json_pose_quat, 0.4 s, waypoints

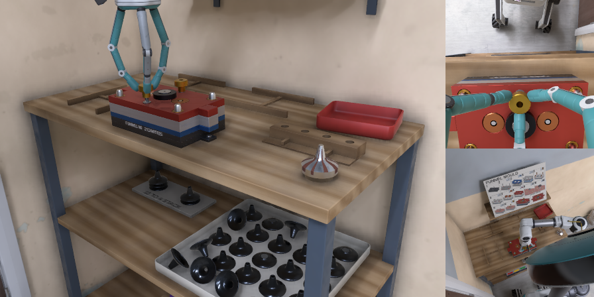R 445 7 100, 0 0 -100, 41 91 0, 22, tips 0 -17 198, 15 9 199, -15 9 199. Base. Camera 12 -693 311, 62 68 -39, 74 -68 -2
{"arm": {"position": [0.445, 0.007, 0.100], "rotation": [0.002, -0.209, -0.978, -0.001], "gripper": 0.022, "thumb": [0.000, -0.017, 0.198], "index": [0.015, 0.009, 0.199], "middle": [-0.015, 0.009, 0.199]}, "base": [0.000, 0.000, 0.000]}

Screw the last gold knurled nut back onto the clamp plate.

{"arm": {"position": [0.446, 0.007, 0.093], "rotation": [0.001, -0.217, -0.976, 0.000], "gripper": 0.008, "thumb": [0.000, -0.006, 0.194], "index": [-0.003, 0.000, 0.192], "middle": [0.002, -0.001, 0.192]}}
